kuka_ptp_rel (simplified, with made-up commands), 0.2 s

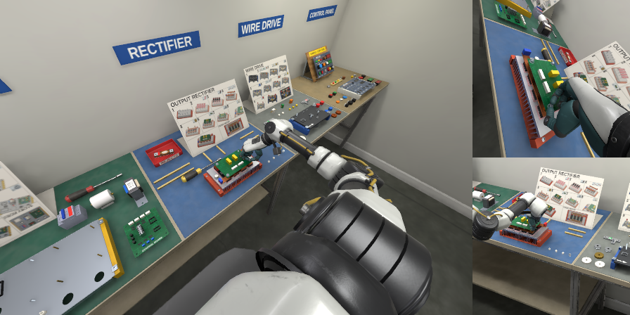R joints 1 57 90 89 -63 -52, 424 -447 82, 6 6 -100, 71 70 8, 0, tips 18 34 106, 19 56 107, 7 44 72, -10 40 64, -21 39 58. Torso joints 447. Base. Head -40 48. Camera 52 -57 698, 51 -43 -74, -64 -77 0

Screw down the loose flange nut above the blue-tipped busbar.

PTP_REL {A1 -0.62, A2 0.28, A3 0.45, A4 -0.17, A5 1.03, A6 1.11}
GRIP(0.0)
SET_thumb({thumb_x 0.2, thumb_y 3.2, thumb_z 0.0})
SET_index({index_x 0.2, index_y -2.8, index_z 0.3})
SET_middle({middle_x 0.1, middle_y 0.1, middle_z -1.8})
SET_ring({ring_x 0.0, ring_y -0.1, ring_z -1.6})
SET_little({little_x 0.5, little_y 0.1, little_z -1.3})
